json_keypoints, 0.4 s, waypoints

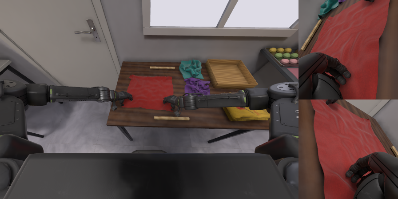R 441 -129 773, 3 2 -100, 76 65 4, 52, tips 12 8 104, 18 74 105, 3 72 105, -10 68 103, -23 70 92. L 470 156 772, 2 -1 -100, -65 76 -3, 50, tips 12 -8 103, 17 -73 104, 3 -69 105, -11 -69 102, -23 -70 92. Base. Head 0 58. Camera 121 0 1368, 53 0 -85, 0 -100 0
{"right": {"points": [437.3, -131.1, 892.5, 413.7, -152.4, 771.3, 468.3, -105.4, 773.8], "thumb": [12.4, 8.3, 103.6], "index": [17.5, 73.6, 104.7], "middle": [3.2, 72.3, 104.7], "ring": [-10.4, 68.1, 102.6], "little": [-23.0, 69.9, 92.2]}, "left": {"points": [467.3, 157.2, 891.9, 447.5, 182.1, 771.0, 493.2, 128.9, 772.9], "thumb": [12.4, -8.4, 103.0], "index": [17.2, -72.8, 104.3], "middle": [3.4, -69.5, 104.8], "ring": [-10.8, -68.7, 102.4], "little": [-23.1, -70.2, 91.8]}, "base": [0.0, 0.0, 0.000], "head": [0.002, 1.011]}

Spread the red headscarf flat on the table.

{"right": {"points": [433.8, -135.6, 890.5, 408.5, -157.2, 769.2, 465.6, -108.7, 771.9], "thumb": [12.7, 1.1, 103.6], "index": [17.5, 68.6, 105.7], "middle": [3.2, 69.3, 105.7], "ring": [-10.2, 69.5, 102.5], "little": [-22.9, 70.1, 92.2]}, "left": {"points": [465.3, 161.4, 889.9, 451.9, 178.7, 769.2, 484.8, 140.4, 770.6], "thumb": [13.3, -24.7, 102.3], "index": [17.3, -62.5, 104.7], "middle": [3.4, -65.0, 104.1], "ring": [-10.5, -64.5, 102.1], "little": [-23.1, -67.2, 91.8]}, "base": [0.0, 0.1, 0.000], "head": [0.003, 1.010]}
